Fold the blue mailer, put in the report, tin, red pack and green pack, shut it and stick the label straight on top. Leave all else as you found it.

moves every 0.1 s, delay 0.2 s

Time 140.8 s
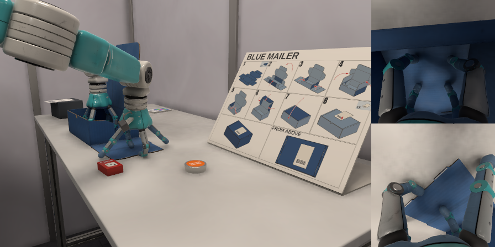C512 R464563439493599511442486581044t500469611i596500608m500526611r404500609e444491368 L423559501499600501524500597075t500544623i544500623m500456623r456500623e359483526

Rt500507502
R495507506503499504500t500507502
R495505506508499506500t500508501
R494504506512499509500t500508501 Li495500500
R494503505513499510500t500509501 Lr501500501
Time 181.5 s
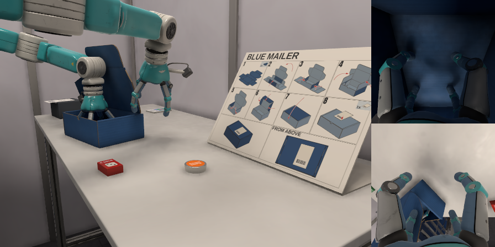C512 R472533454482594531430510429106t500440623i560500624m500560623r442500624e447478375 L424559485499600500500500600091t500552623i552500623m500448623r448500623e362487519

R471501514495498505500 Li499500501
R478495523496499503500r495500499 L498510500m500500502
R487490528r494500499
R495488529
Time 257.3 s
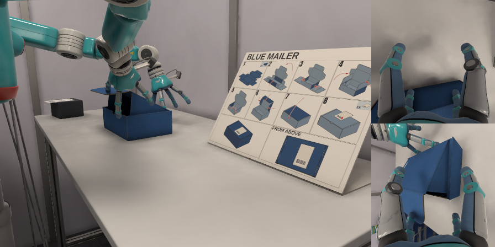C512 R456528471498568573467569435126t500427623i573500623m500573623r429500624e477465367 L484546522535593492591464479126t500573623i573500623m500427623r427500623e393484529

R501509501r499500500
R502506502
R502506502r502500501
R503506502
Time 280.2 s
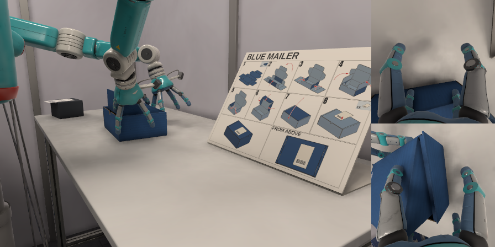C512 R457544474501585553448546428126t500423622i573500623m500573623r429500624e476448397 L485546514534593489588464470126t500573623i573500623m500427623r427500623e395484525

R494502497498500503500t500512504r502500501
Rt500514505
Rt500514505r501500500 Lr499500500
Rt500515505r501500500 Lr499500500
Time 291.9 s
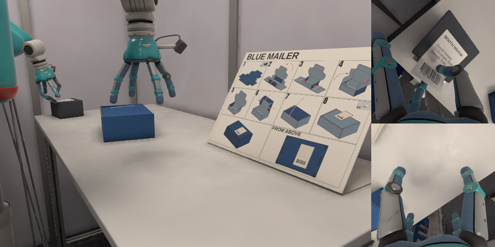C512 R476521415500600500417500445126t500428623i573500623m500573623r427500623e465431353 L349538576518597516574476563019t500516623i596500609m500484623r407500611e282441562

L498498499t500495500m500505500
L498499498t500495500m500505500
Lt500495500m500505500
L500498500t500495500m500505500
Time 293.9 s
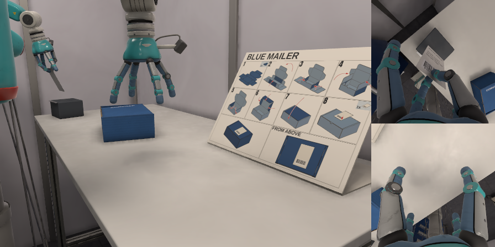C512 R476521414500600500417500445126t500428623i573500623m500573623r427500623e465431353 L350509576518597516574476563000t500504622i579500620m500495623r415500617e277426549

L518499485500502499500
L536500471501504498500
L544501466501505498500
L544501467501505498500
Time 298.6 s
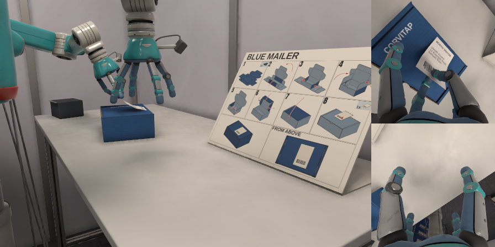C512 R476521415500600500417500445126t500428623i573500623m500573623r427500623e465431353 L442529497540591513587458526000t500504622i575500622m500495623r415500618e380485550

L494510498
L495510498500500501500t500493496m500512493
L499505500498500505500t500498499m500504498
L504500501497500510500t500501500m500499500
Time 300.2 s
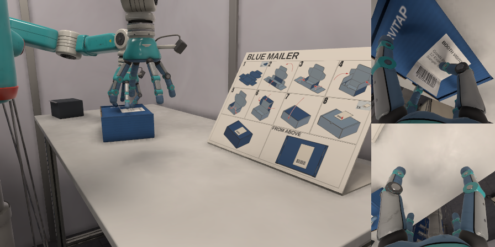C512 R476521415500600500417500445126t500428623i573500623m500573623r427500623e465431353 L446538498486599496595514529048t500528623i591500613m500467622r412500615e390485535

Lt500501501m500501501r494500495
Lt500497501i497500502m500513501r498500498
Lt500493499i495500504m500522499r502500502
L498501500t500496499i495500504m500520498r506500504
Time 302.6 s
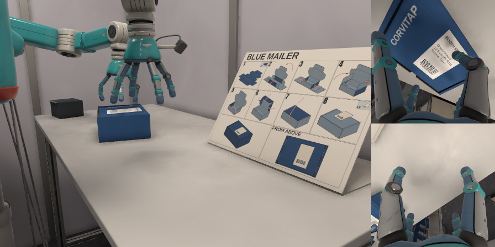C512 R476521415500600500417500445126t500428623i573500623m500573623r427500623e465431353 L442532496490599497595511529093t500554624i596500609m500447623r408500613e388483540

L499500499500501498500t500496500m500504500
Lm500505500
L498500499501500498500t500493500m500505500
L498500499501500498500t500492500m500505500
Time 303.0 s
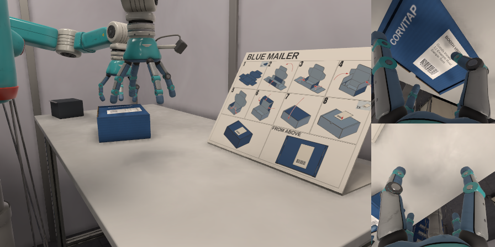C512 R476521415500600500417500445126t500428623i573500623m500573623r427500623e465431353 L442532496491600497595509529088t500551623i596500609m500450623r405500610e388483540

L498501499501501498500t500495500m500505500
L498501500t500496500m500505500
L498500499500500498500t500496500m500505500
L498500499500500498500t500495500m500505500
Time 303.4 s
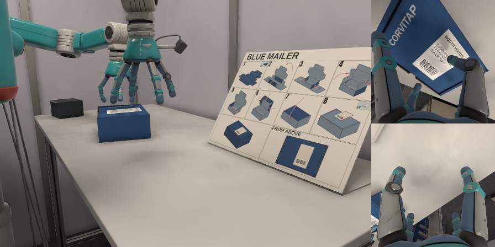C512 R476521415500600500417500445126t500428623i573500623m500573623r427500623e465431353 L441533496494600498596507528074t500543623i596500609m500456623r404500609e387483541

L498501499501501498500t500492500m500509500
Lt500495500m500505500
L499500499500500498500t500495500m500505500
L498500499500500498500t500495500m500506500
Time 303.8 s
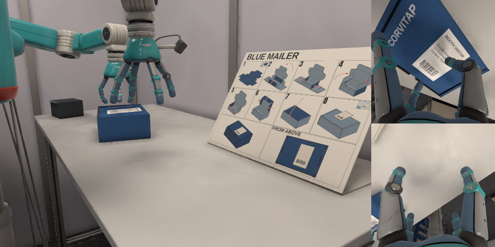C512 R476521415500600500417500445126t500428623i573500623m500573623r427500623e465431353 L441534496496600499596504528062t500537623i596500609m500462623r404500609e386484542

L498501499501501498500t500494500m500509500
Lt500495500m500506500
L498500499500500498500t500495500m500506500
L498500499500500498500t500495500m500506500
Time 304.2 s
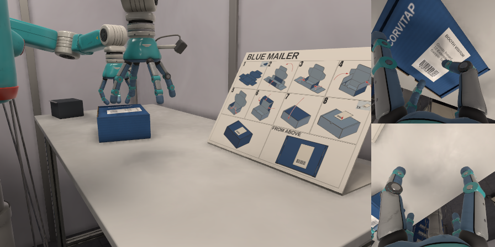C512 R476521415500600500417500445126t500428623i573500623m500573623r427500623e465431353 L440534496499600500596501527047t500530623i596500609m500469623r404500609e386484543

L498501500501501498500t500495500m500506500
L499506499t500495500
L499512499t500496499m500506498
L499512499t500498500m500502500
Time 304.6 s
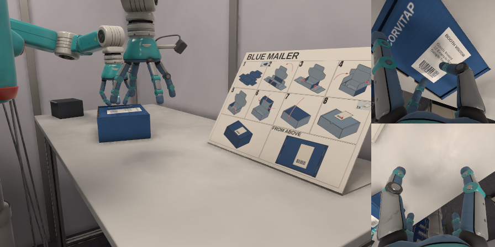C512 R476521415500600500417500445126t500428623i573500623m500573623r427500623e465431353 L440535496502600501597498526033t500523623i596500609m500477624r404500609e385485543

L499509500
L500506500
L500505500
hold
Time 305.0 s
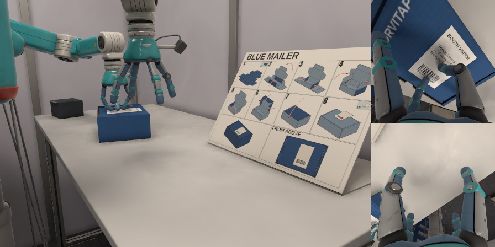C512 R476521415500600500417500445126t500428623i573500623m500573623r427500623e465431353 L440540495502600501597498526027t500521623i596500609m500480623r404500609e384487543

Lm500499500
hold
hold
L499501499m500501500
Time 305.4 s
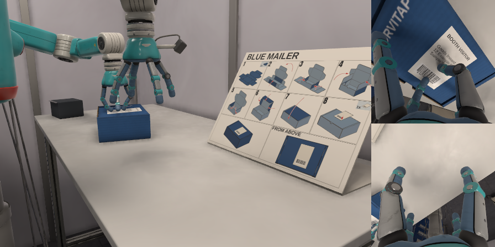C512 R476521415500600500417500445126t500428623i573500623m500573623r427500623e465431353 L440540495502600501597498526027t500520623i596500609m500479622r404500609e384487543

L498494500t500499499m500503499
L494480505499499501500t500501500m500501500
L490466512499497501500t500503500m500497500
L485467521499496501500t500513501m500488501
L483474530498495501500t500506501m500494501
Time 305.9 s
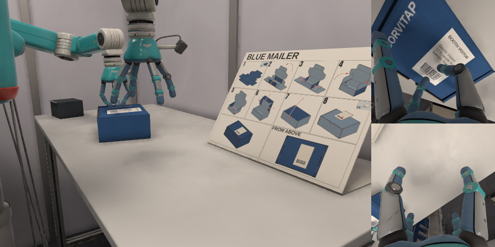C512 R476521415500600500417500445126t500428623i573500623m500573623r427500623e465431353 L439535497501600500596499527026t500520622i596500609m500480622r404500609e384486544

L481481539498493501500t500510500m500489500
L480485544498493500500t500503500m500495500
L480487543498493500500t500511500m500488500
L481487541498493500500t500504500m500496500
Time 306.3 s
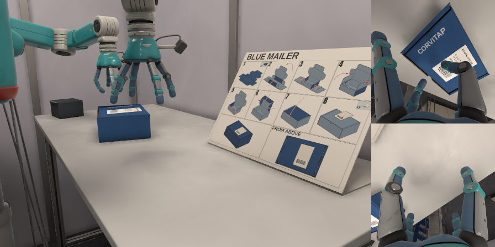C512 R476521415500600500417500445126t500428623i573500623m500573623r427500623e465431353 L431525511501600498593500536047t500531623i596500609m500470623r404500609e376481555

L480487542499493500500t500510500m500490500
L480487544499493500500t500503500m500496500
L479486545498492500500t500510500m500489500
L479486545498492500500t500503500m500496500
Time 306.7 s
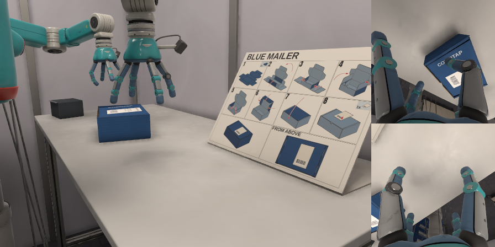C512 R476521415500600500417500445126t500428623i573500623m500573623r427500623e465431353 L423520530502600495589501545065t500540623i596500609m500461623r404500609e362478566

L479486545498492501500t500510500m500489500
L481487542498493500500t500515500m500485500
L488492526499496500500
L495497508
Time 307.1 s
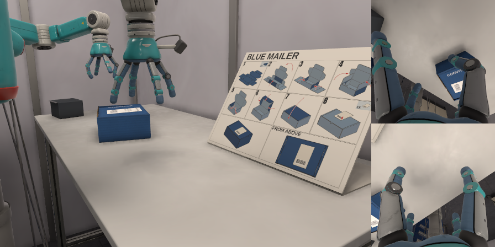C512 R476521415500600500417500445126t500428623i573500623m500573623r427500623e465431353 L414514550502600492583503556083t500549624i596500609m500452623r404500609e346474574

hold
hold
hold
hold
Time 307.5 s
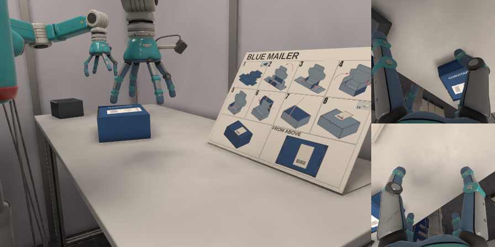C512 R476521415500600500417500445126t500428623i573500623m500573623r427500623e465431353 L413513554502600491582503557105t500559623i596500609m500441623r404500609e342472575

hold
hold
hold
hold
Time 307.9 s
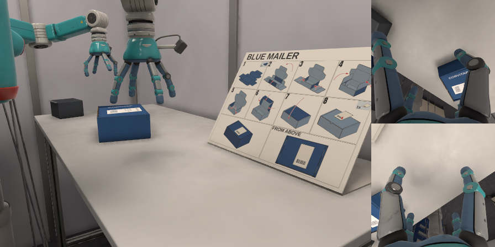C512 R476521415500600500417500445126t500428623i573500623m500573623r427500623e465431353 L413513554502600491582503557105t500560623i596500609m500441623r404500609e342472575

hold
hold
hold
hold
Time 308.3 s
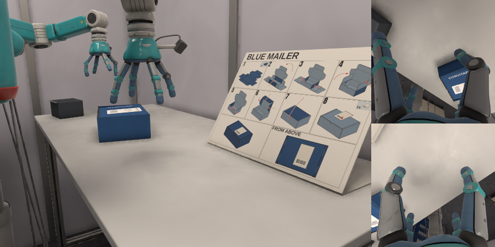C512 R476521415500600500417500445126t500428623i573500623m500573623r427500623e465431353 L413513554502600491582503557105t500560623i596500609m500441623r404500609e342472575

done
